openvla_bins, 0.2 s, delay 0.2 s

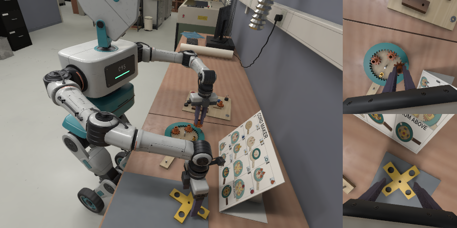R 70 326 730, -8 81 59, 19 59 -78, 98. L 146 40 1019, -8 80 59, 98 -5 20, 19. Base. Camera 730, 8 -81 -59

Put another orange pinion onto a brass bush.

128 128 128 128 128 128 195 124 144 131 128 128 128 0 128 128 128
